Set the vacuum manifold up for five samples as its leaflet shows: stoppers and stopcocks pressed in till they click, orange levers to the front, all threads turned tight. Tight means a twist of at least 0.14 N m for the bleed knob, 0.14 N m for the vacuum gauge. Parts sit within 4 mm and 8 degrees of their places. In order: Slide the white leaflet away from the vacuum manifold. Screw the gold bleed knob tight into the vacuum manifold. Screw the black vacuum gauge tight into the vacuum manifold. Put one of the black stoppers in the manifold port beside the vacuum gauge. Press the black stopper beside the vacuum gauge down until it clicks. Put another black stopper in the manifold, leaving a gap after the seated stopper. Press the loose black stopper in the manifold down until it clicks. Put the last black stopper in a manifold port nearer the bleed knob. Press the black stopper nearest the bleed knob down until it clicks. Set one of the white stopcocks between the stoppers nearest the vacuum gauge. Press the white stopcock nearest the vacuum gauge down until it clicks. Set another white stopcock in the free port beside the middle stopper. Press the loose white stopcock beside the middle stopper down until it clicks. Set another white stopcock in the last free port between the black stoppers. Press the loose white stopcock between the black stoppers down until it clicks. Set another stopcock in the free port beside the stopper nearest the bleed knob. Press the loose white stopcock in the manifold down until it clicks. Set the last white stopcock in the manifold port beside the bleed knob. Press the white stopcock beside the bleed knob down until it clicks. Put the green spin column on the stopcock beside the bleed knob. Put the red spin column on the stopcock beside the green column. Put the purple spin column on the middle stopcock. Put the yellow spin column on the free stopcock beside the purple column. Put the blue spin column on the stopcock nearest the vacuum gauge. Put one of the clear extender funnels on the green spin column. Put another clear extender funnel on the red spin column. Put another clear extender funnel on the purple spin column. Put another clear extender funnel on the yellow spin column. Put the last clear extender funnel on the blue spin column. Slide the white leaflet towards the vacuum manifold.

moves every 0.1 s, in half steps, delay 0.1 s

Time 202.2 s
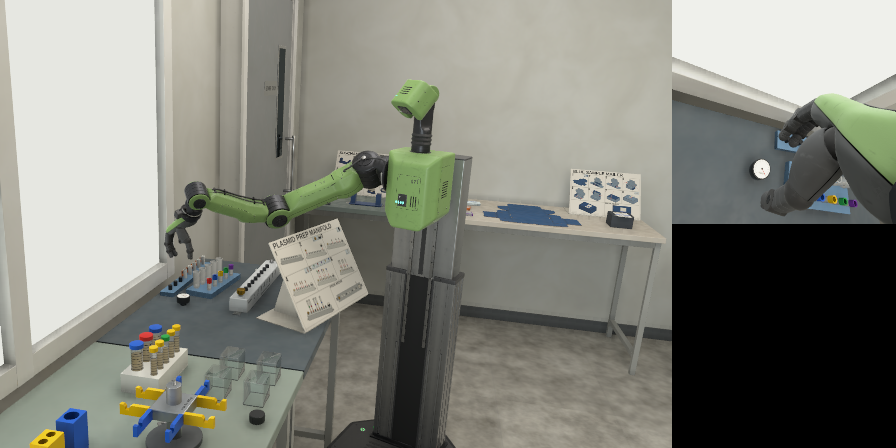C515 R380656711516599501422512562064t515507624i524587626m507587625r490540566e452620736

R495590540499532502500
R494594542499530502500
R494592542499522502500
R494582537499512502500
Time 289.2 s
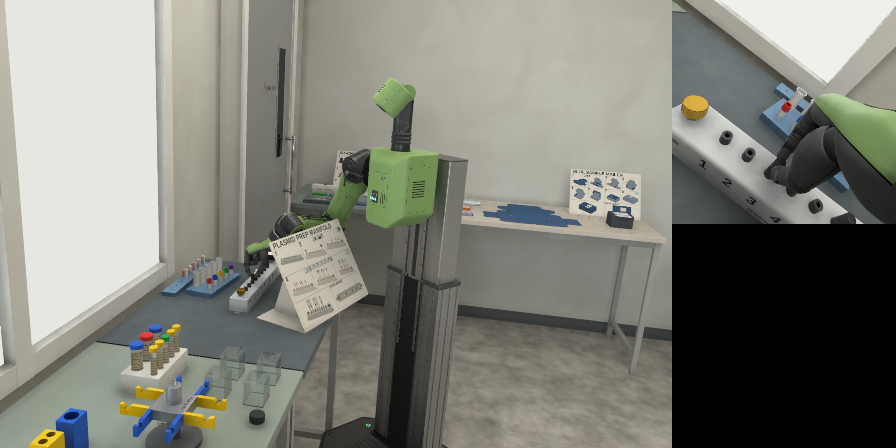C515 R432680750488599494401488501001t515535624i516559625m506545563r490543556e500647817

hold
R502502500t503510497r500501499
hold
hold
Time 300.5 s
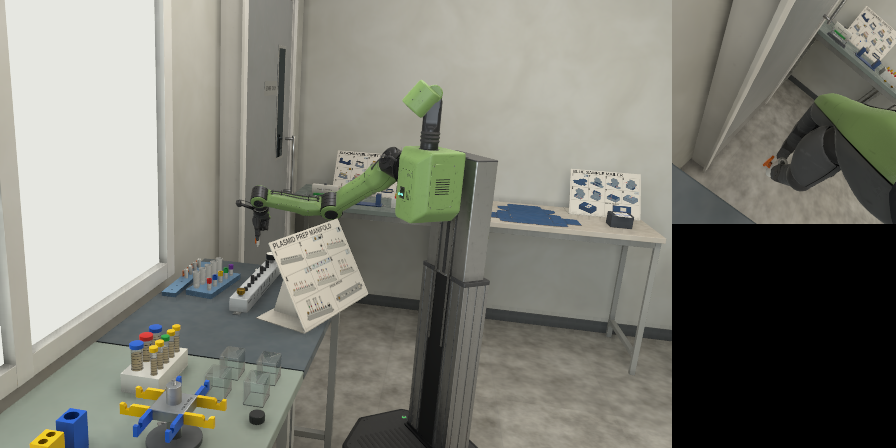C515 R424674847497600500504500600000t515536624i516558625m507545563r490543555e499633829

R517482434500476500500
R517484430500470500500
R515488431500466500500
R514492437500466500500
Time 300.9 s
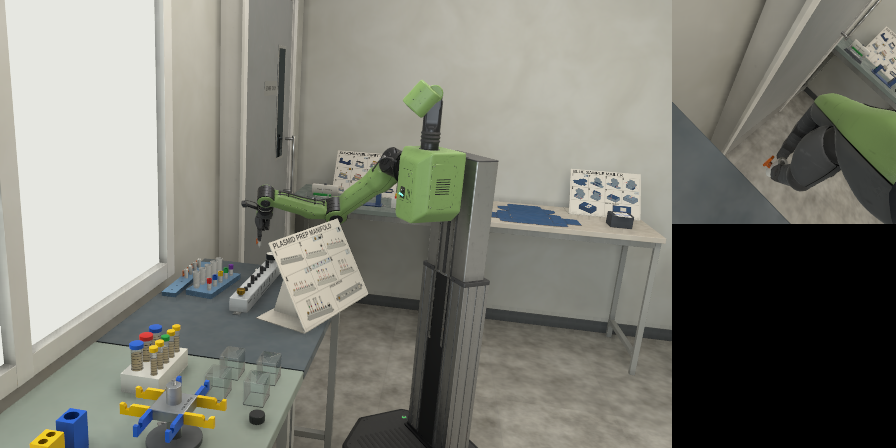C515 R428671833497600500483500598000t515536624i516558625m507545563r490543555e504639829

R513490441500466498500
R511490443500466498500
R511492443500466500500
R511492443500466500500
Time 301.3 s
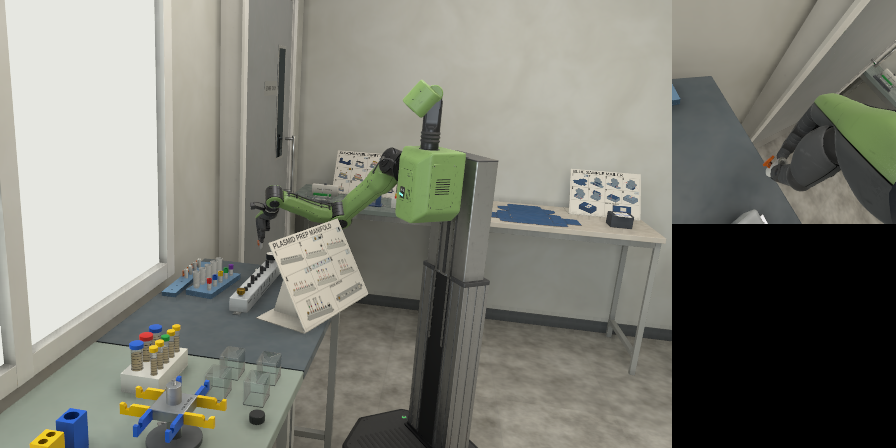C515 R430669821497600499458500591000t515536624i516558625m507545563r490543555e507643827

R511492443500466500500
R511494443500466500500
R511494443500466500500
R511496443500466500500
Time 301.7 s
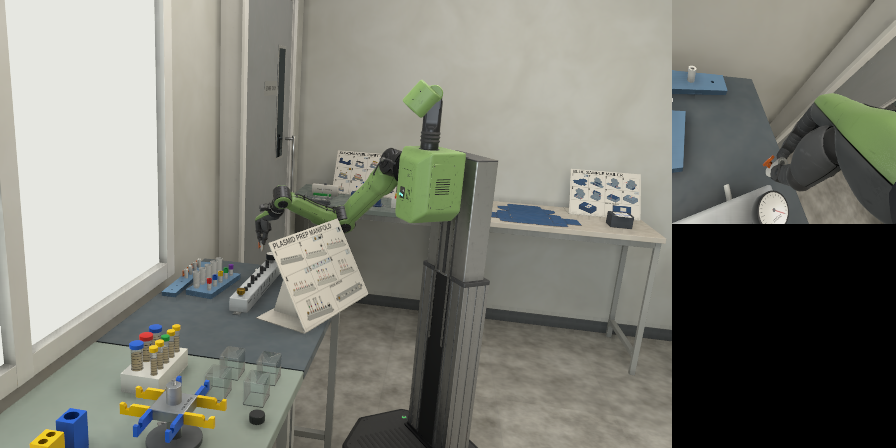C515 R433667810498600499436500577000t515536624i516558625m507545563r490543555e510646825

R513498441500466500500
R513498441500466500500
R513500441500468500500
R513504441500468500500
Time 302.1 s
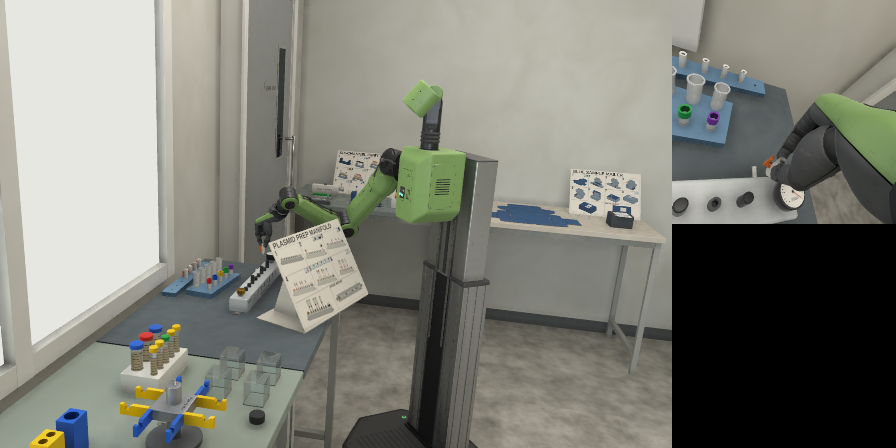C515 R435667798498600498419500559000t515536624i516558625m507545563r490543555e513650821

R513512441500466500500
R511520445500468500500
R509528458500474500500
R506530473500482500500
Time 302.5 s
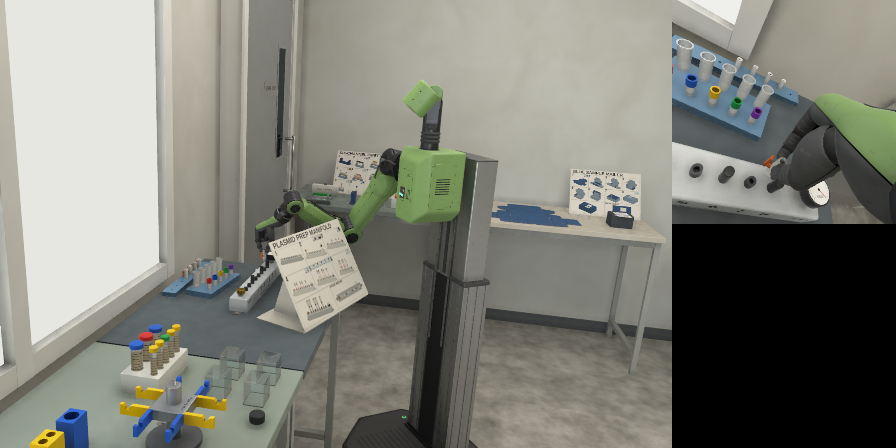C515 R438670787499600498408500539000t515536624i516558625m507545563r490543555e517654815

R504522487
R501508496500498500500
R500502498
hold
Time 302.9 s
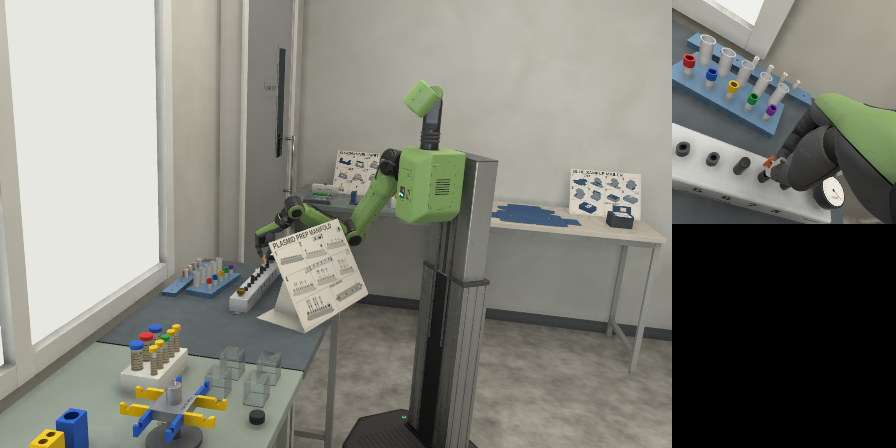C515 R438673785499600498406500535000t515536624i516558625m507545563r490543555e519655815

hold
hold
R500500498500500500500
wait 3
R500502500
R500504500
R502508500500498500500
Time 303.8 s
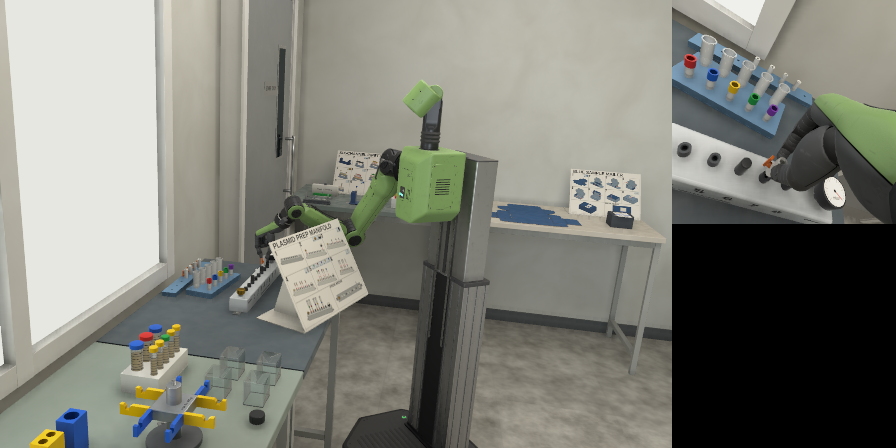C515 R438674785499600497406500535000t515536624i516558625m507545563r490543555e519655814

R502510500
R502510500
R500508500
hold
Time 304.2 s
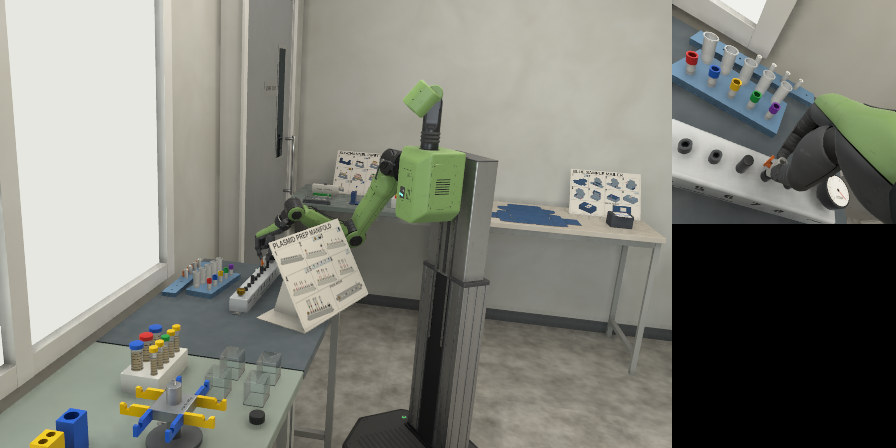C515 R438676785499600497406500534000t515536624i516558625m507545563r490543555e520656815

R500502498
hold
hold
R500500500500498500500t501509497i501490497
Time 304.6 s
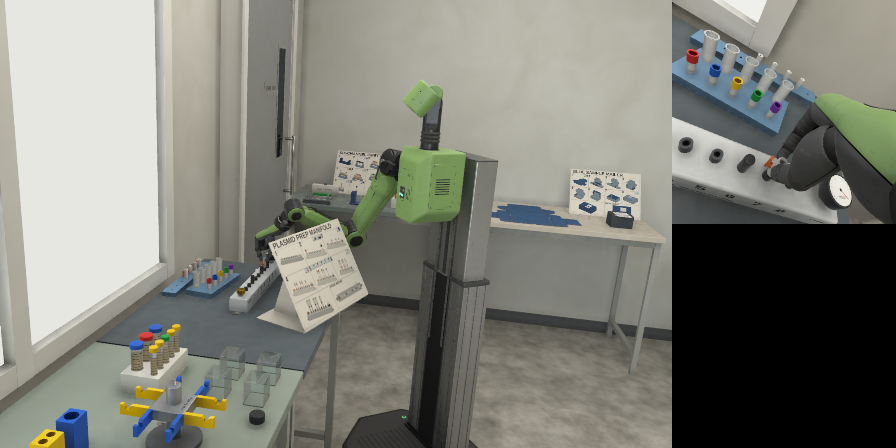C515 R438676785499600497406500534000t515536624i516558625m507545563r490543555e520656815

R500502500t500503499i500497499
Rt500499500i500501500
R502500500500500500500t500498500i500502500
R502490500t500497500i500503500
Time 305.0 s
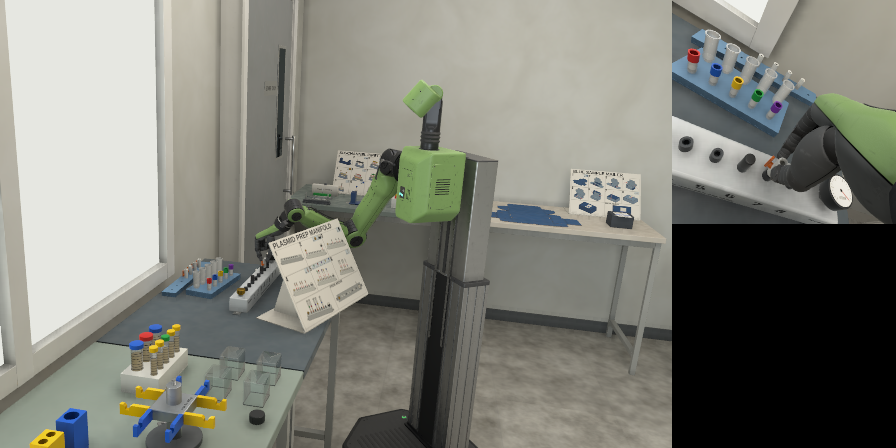C515 R438676785499600497406500533002t515535624i516560626m507545563r490543555e520656815

R500482500500502500500t501496500i500504500
R499486496t500493500i499507500m500500502r500498504
R501500494500498500500t500494500i499505500m500499507r500499505
R503514495500496500500m500499505r500499505
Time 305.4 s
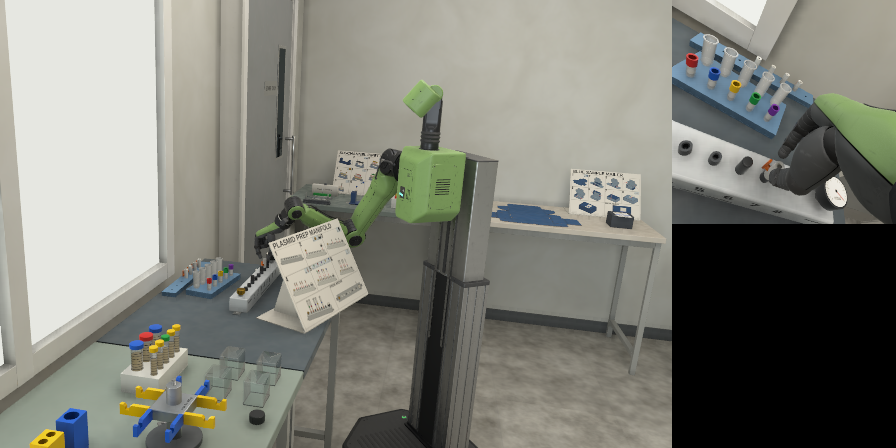C515 R438674784499600497406500534011t515529624i515566625m507545564r490542557e520656814

R504524497500494500500r500499506
R505518493500492500500m500499504r500499505
R508508487500492500500r500499504
R509502482500492500500
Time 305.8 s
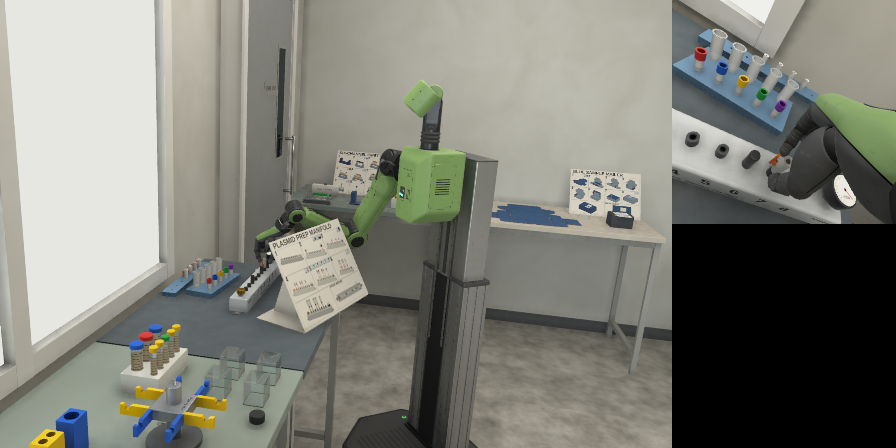C515 R439678783499600498404500529013t515527624i515567626m507543570r490541564e522657814

R512500484500492500500m500500502r500500501
R514500486500492500500
R516498489500494500500m499501502
R509486492500498500500
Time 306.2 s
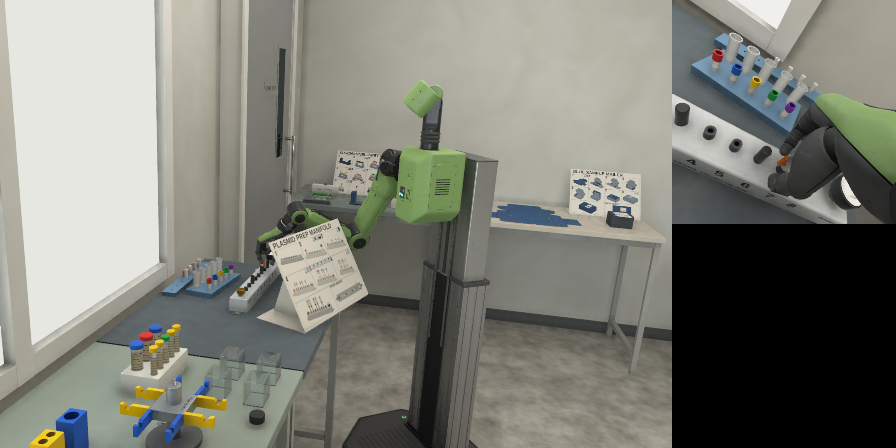C515 R442678780499600497403500524013t515527624i515567626m507542573r490540566e524658813

R491476497500504500500
R451480508500510500500
R422494519500514500500
R442512516
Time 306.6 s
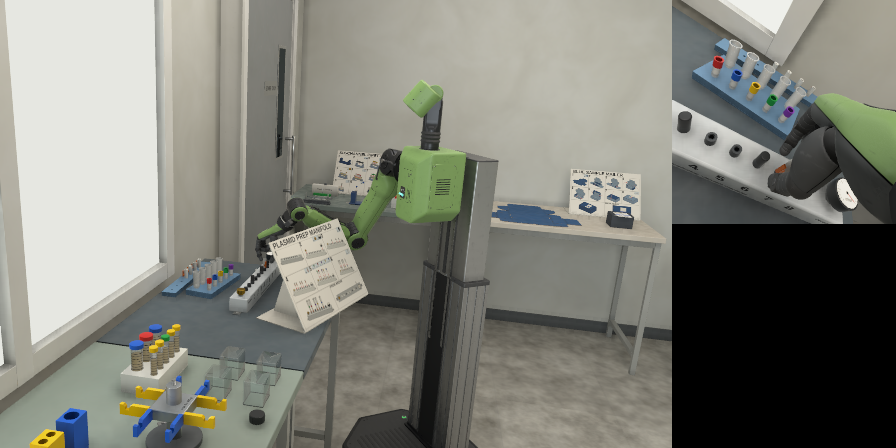C515 R436674781499600497404500528014t515527624i515568626m506543574r490540566e516655810

R481524509
R509520505500498500500
R516508501
R516502499
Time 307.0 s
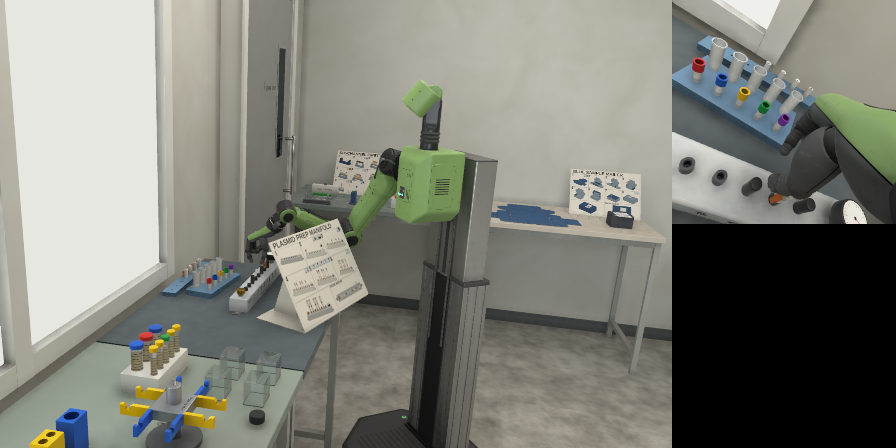C515 R432678783499600497404500530014t515527624i515568626m506543574r490540566e517656811

R514500502
R515500504
R515500504500502500500
R509498503
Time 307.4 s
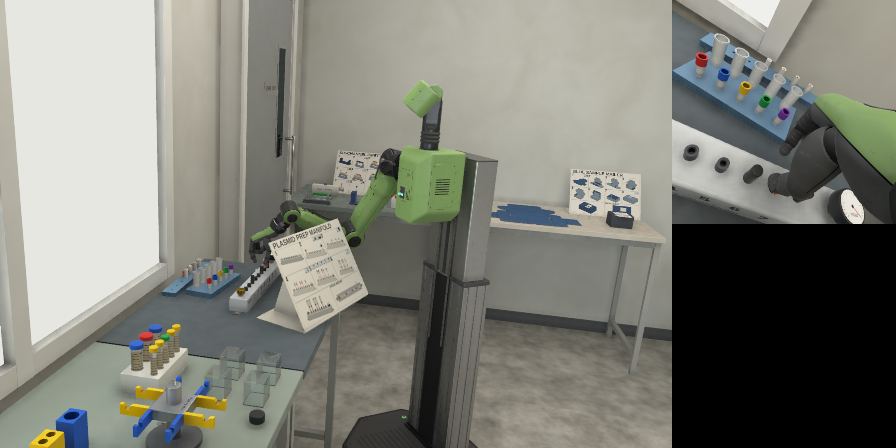C515 R435678783499600497405500530014t515527624i515568626m506543574r490540566e519656813

R502496500
R499486496
R497474494
R496474501502502500500
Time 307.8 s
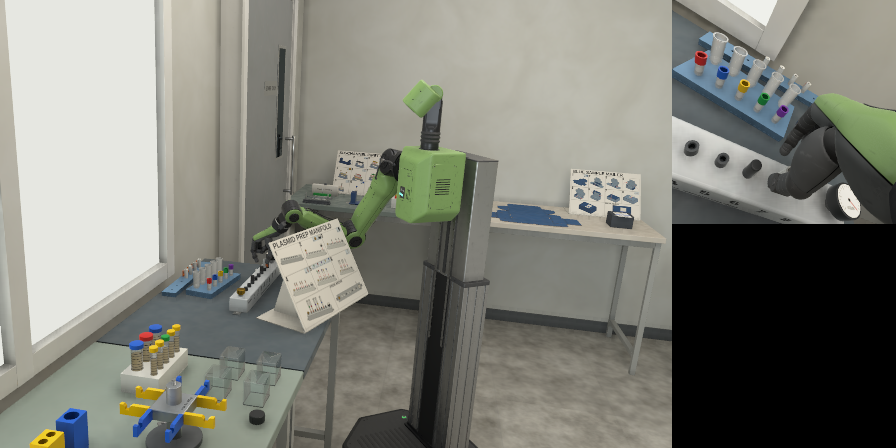C515 R436675783499600497405500530014t515527624i515568626m506543574r490540566e518656812

R495480509
R491490518504504499500
R490498524504506499500
R493502517
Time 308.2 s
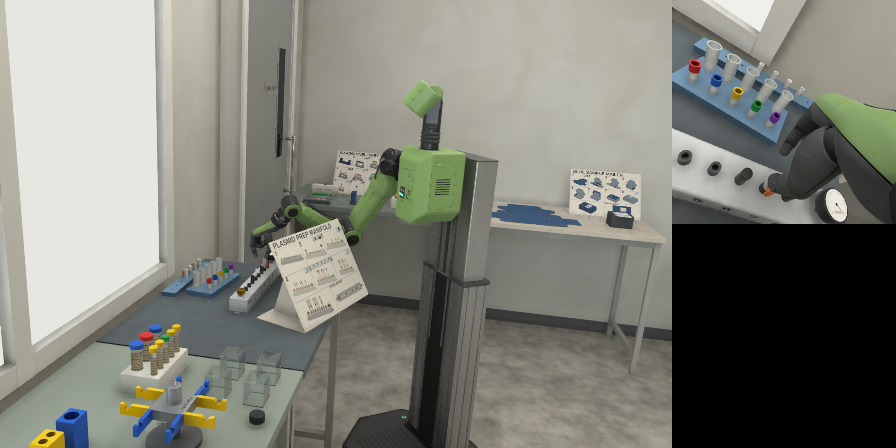C515 R434673785500600500405500533014t515527624i515568626m506543574r490540566e516654813

hold
hold
hold
R503498483500492498500
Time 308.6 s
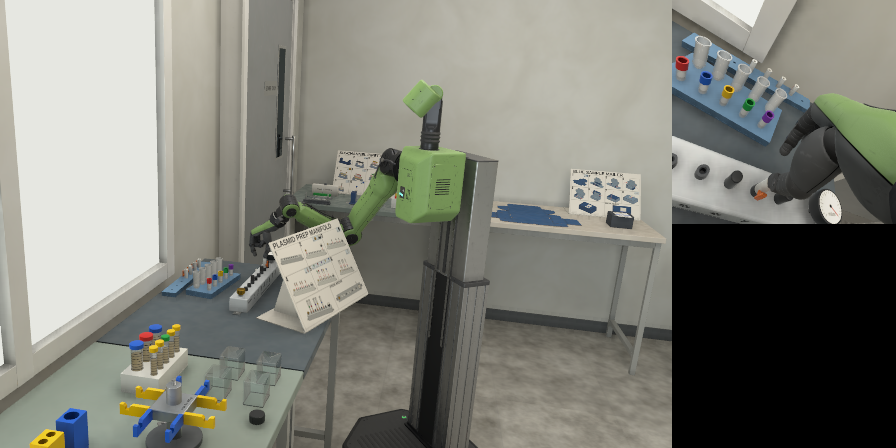C515 R434673787500600500406499534014t515527624i515568626m506543574r490540566e516654814

R505498469500486498500
R506504473500486500500
R504512485500492500500
R501524496500496500500
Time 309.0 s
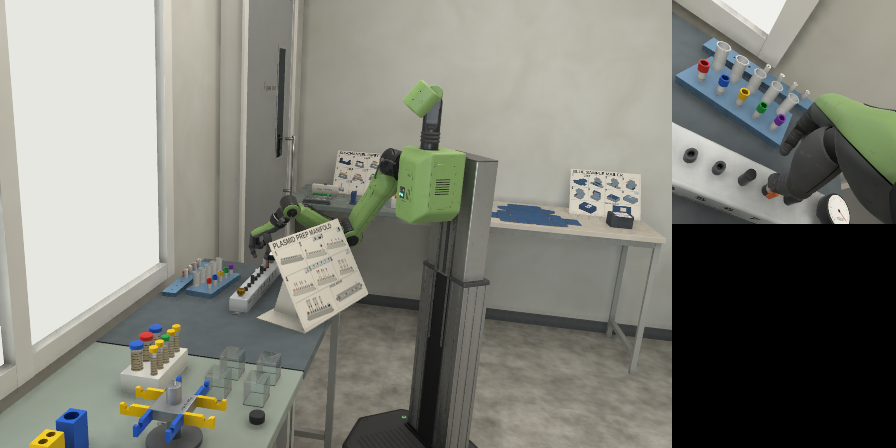C515 R435674782500600501403500526014t515527624i515568626m506543574r490540566e517655811

R500528502
R507520507
R512508508500502500500
R509502507
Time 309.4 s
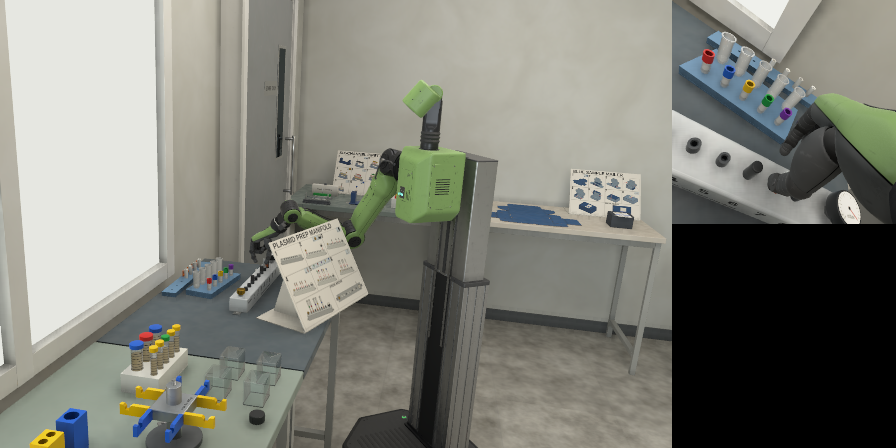C515 R436678783500600500403500526014t515527624i515568626m506543574r490540566e519656812

R505498503500502500500
R500486498
R497474494500502500500
R496472499500504500500
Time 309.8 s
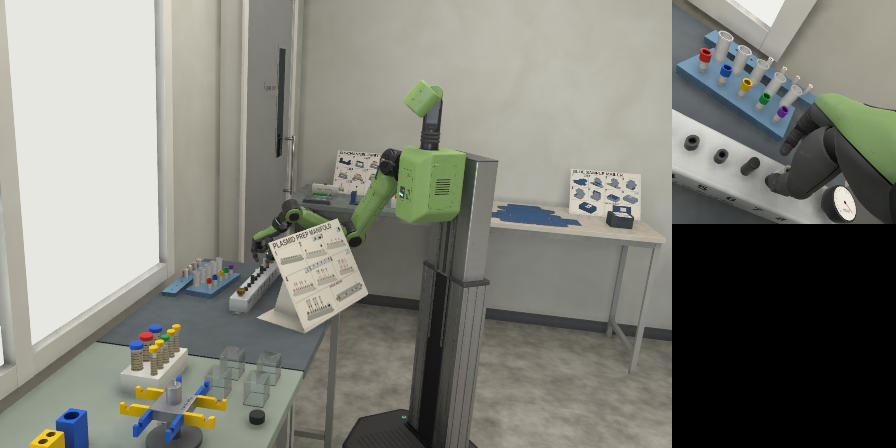C515 R436675783500600500404500527014t515527624i515568626m506543574r490540566e518656812

R495480509500508500500
R489490520500510500500
R486498525500512500500
R490502516
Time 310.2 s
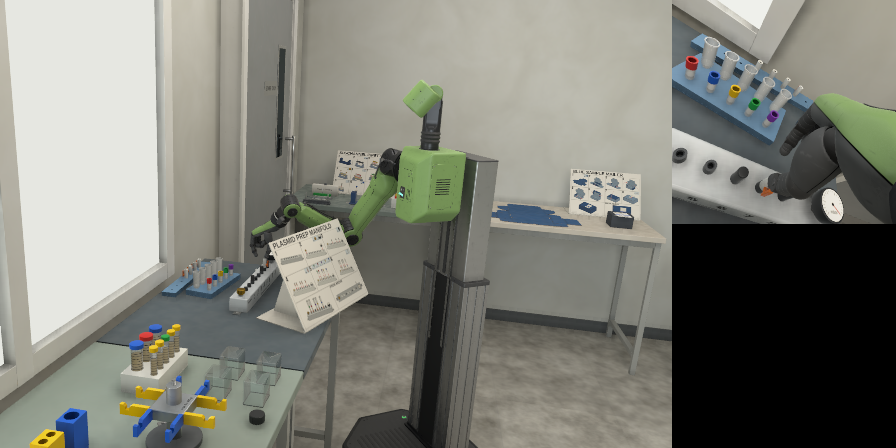C515 R434673786500600500406500534014t515527624i515568626m506543574r490540566e516654813

hold
hold
hold
hold
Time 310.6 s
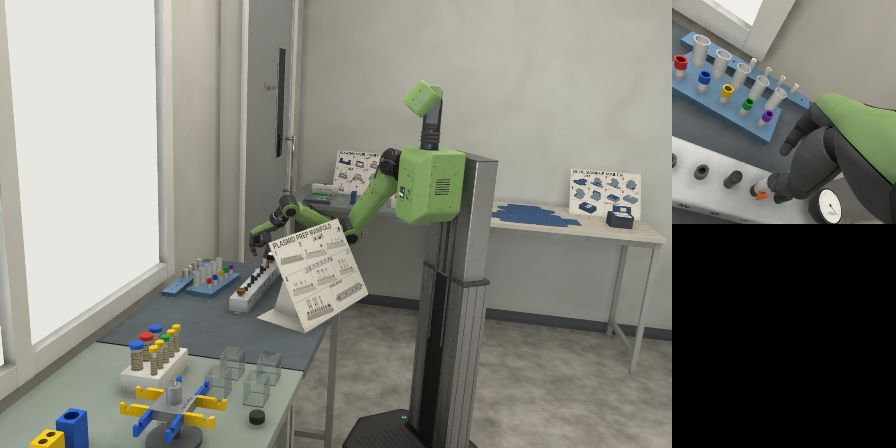C515 R434673787500600500406500534014t515527624i515568626m506543574r490540566e515654814

R500508502
R503514504
R505518505
R503524508
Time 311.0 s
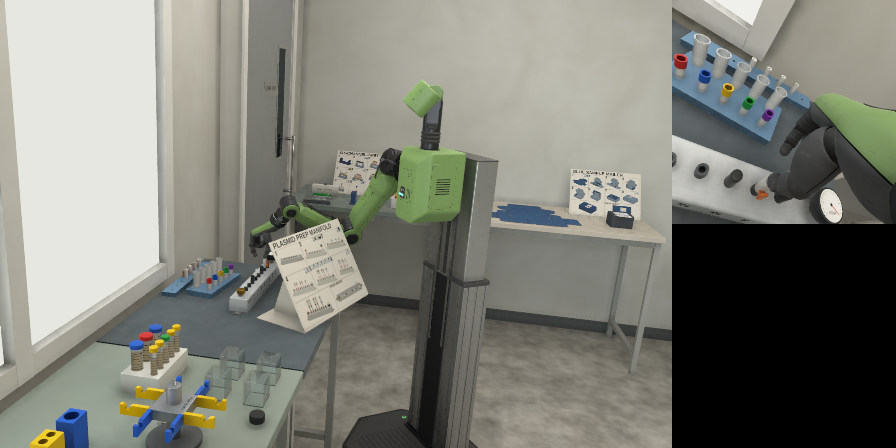C515 R434674787500600500406500534013t516527624i515568626m506543574r490540566e516654814

R502530510
R500534512t499498501
R500534514
Rt500495502
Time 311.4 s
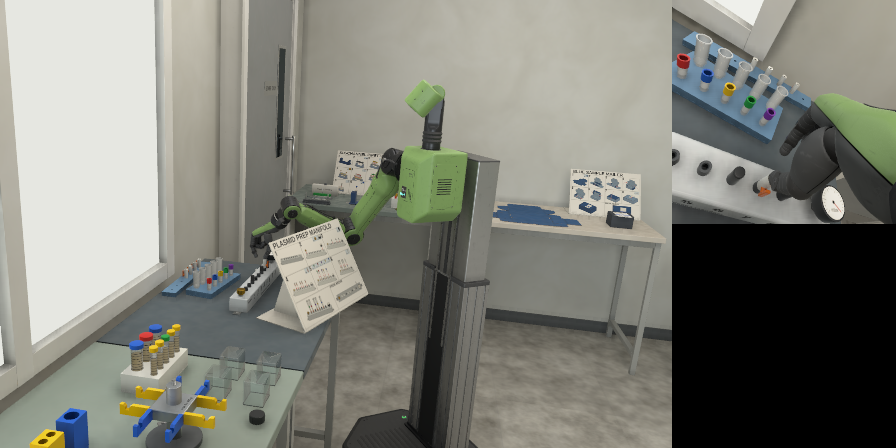C515 R435674787499600499406499534010t515530623i515568626m506543574r490540566e517654814

Rt500494502
R499534516t500493502
R499532516t500488502i500504500
R496520515t501486502
R496508511t501485503i500503500
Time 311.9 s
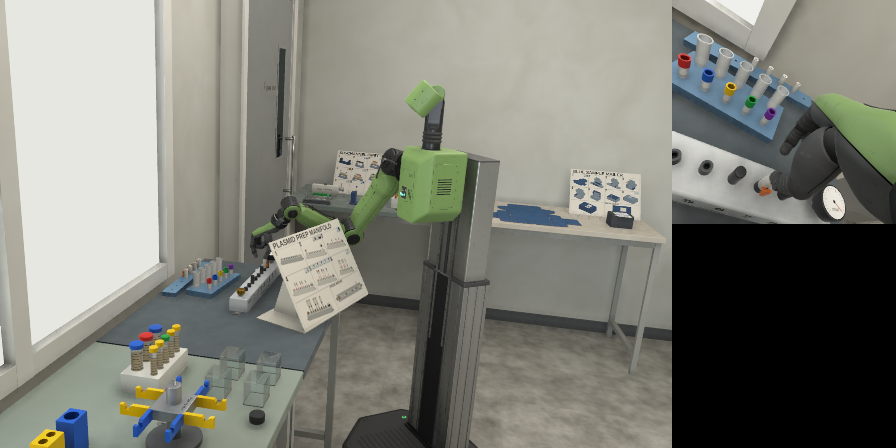C515 R434674787500600500406500534013t514529623i515570626m506543574r490540566e516654814

R495496509502502500500t501484503
R497484509502504500500t502485502
R496474525500514502500t501496500
R491474546500526502500t500505499
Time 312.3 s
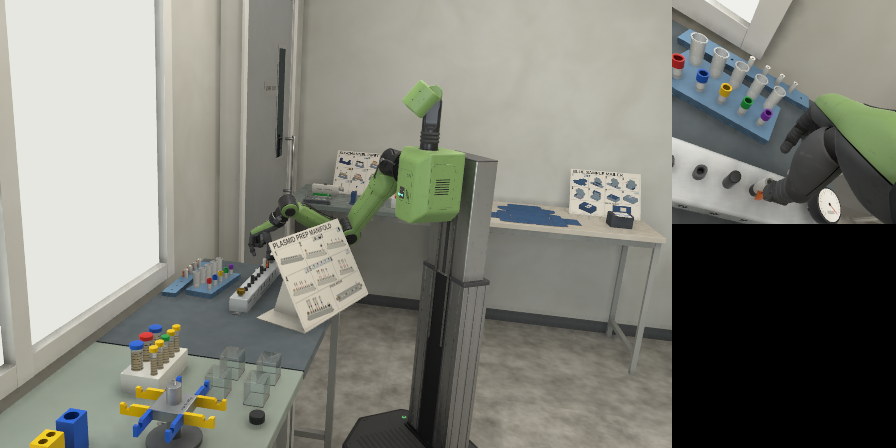C515 R433671790500600500409500541028t516514625i515571626m506543574r490540566e514653815

R488484561500532502500t500508499
R486492565500536500500t499506499
R486496563500536500500
R488496561500536500500
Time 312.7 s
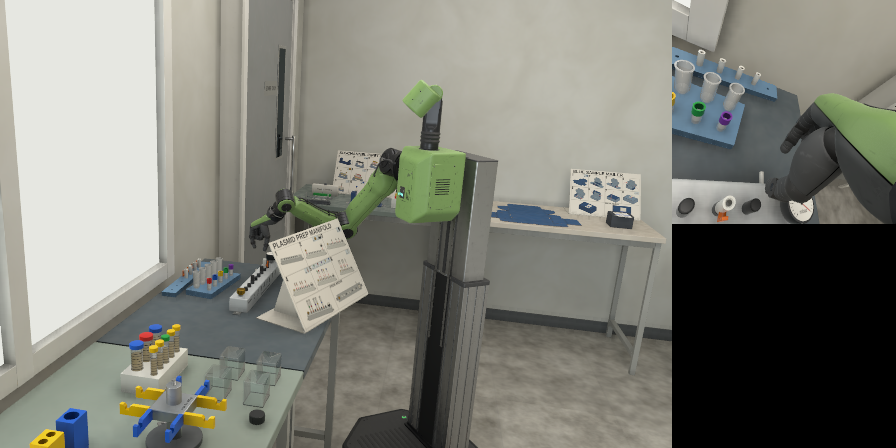C515 R431669802500600500421500561021t515521624i515571626m506543574r490540566e511648821

R490498560500536500500t500501500
R490498562500536500500
R488498563500536500500
R488498561500536500500
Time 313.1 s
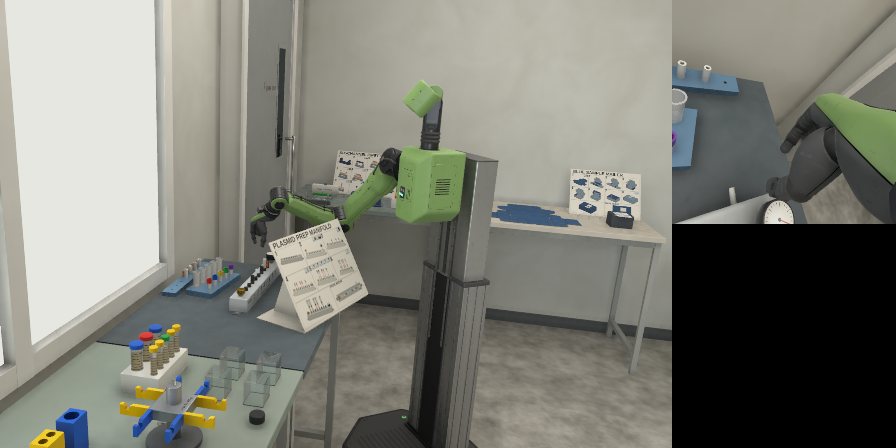C515 R428669815500600500440500580020t515522624i515571626m506543574r490540566e507644825

R489500559500536500500
R490500562502536500500
R490500562502536500500
R488500565500534500500
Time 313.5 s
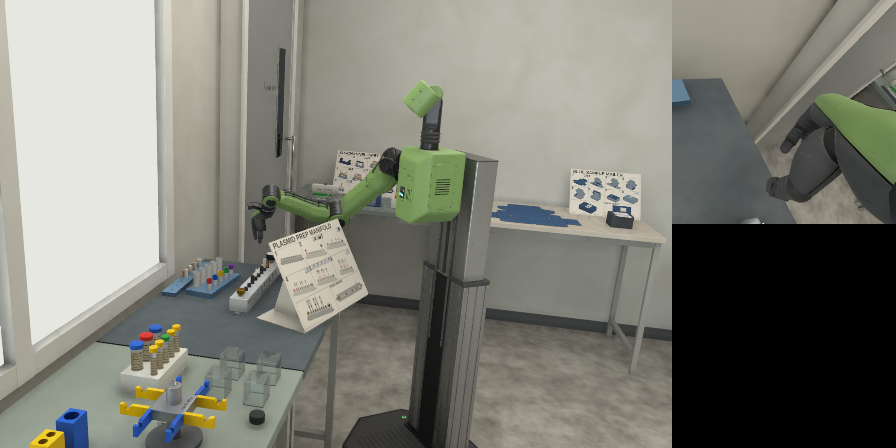C515 R426669828500600500464500593020t515522624i515571626m506543574r490540566e503639827

R487502569500536500500
R486504573500536500500
R486510577500530502500
R488516573502524502500
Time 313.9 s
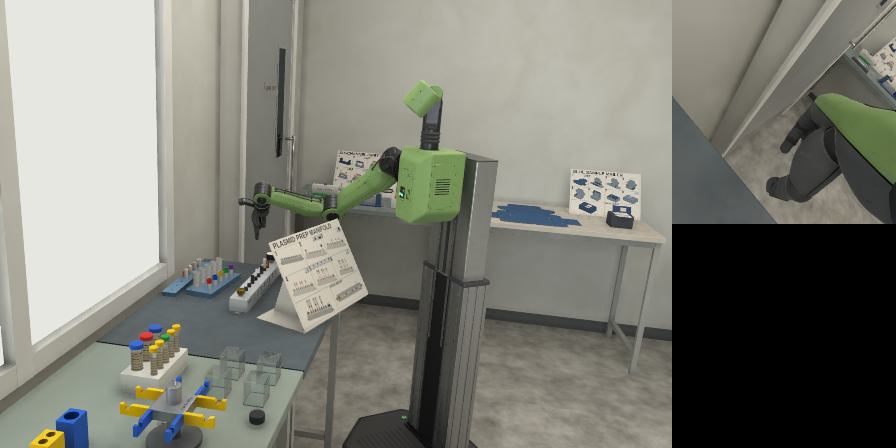C515 R422670843500600500488500599020t515522624i515571626m506543574r490540566e498634828

R494512548500514500500
hold
hold
hold
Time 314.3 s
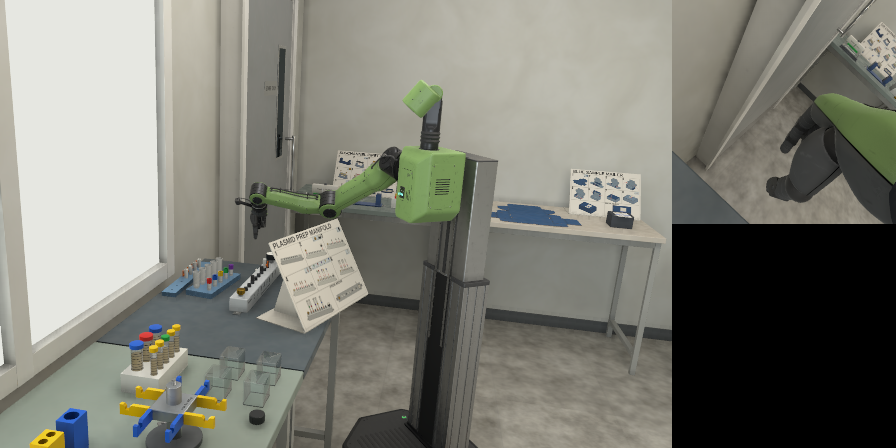C515 R421672849501600500495500600020t515522624i515571626m506543574r490540566e497631829

hold
hold
hold
R500500502
hold
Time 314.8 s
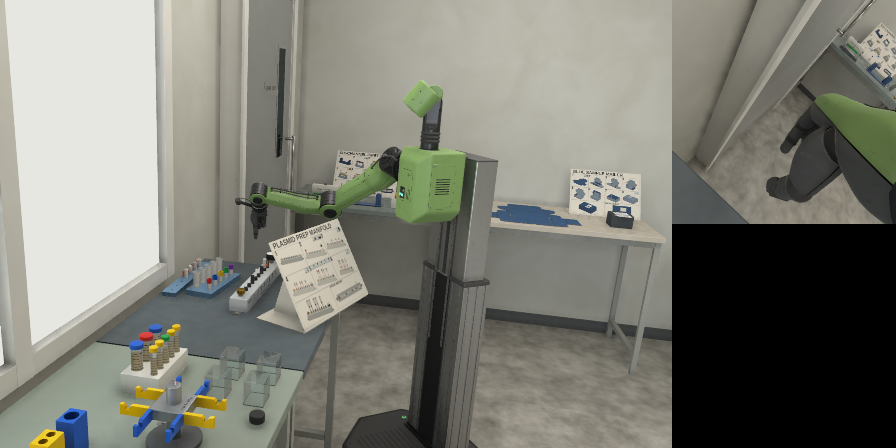C515 R422672849501600500494500600020t515522624i515571626m506543574r490540566e497632829

hold
hold
B504500505
B515500519
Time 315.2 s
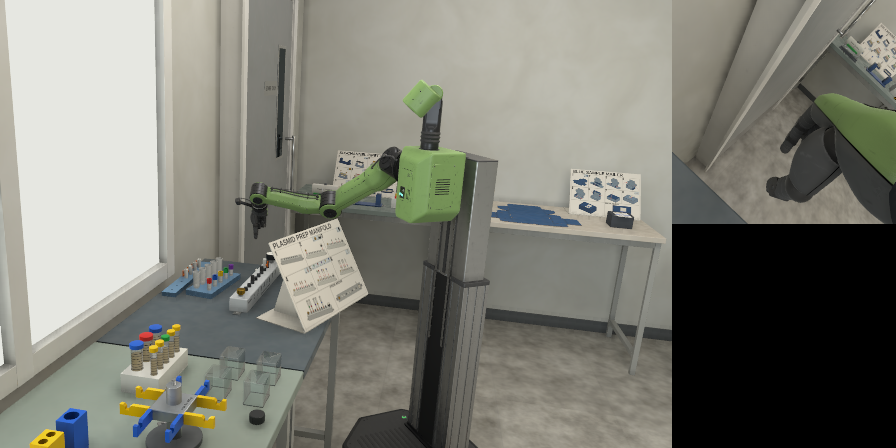C515 R421672848500600500494500600020t515522624i515571626m506543574r490540566e496631828

R497500494 B530501535
B542501544
B548501549
R500502496 B547501551
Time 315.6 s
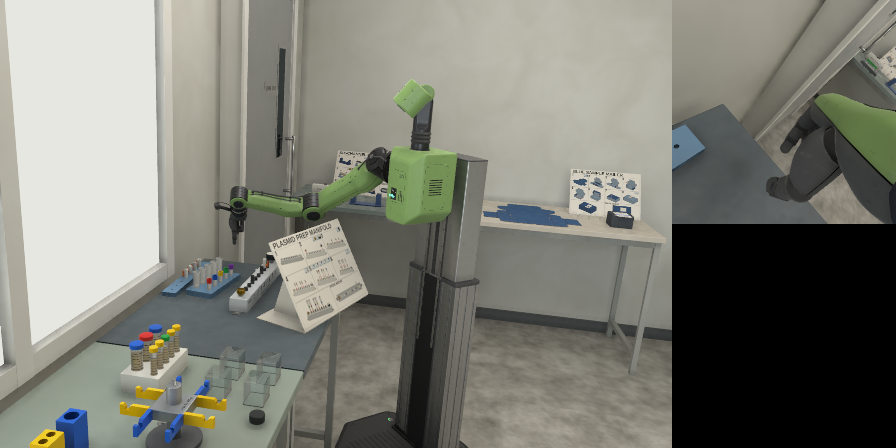C515 R395672815501600500479500598020t515522624i515571626m506543574r490540566e473631806

B540501545
B528500532
R506496504 B512499513
R503498508
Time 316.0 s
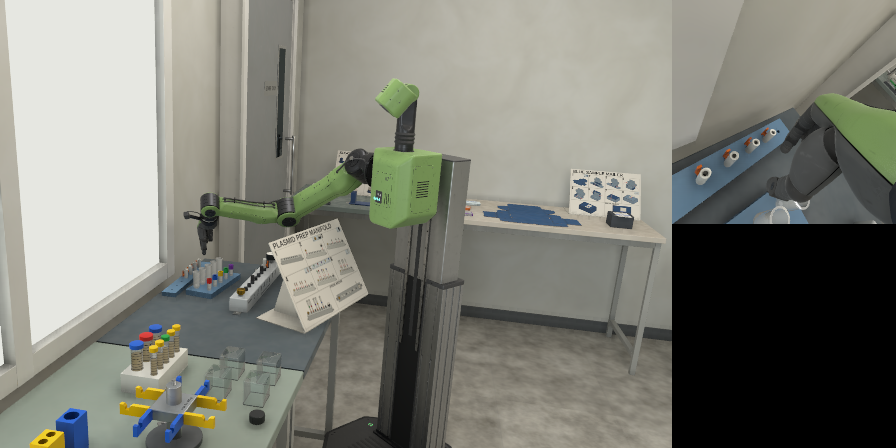C515 R379672788501600501470500595020t515522624i515571626m506543574r490540566e458632789

hold
R502496504
hold
hold
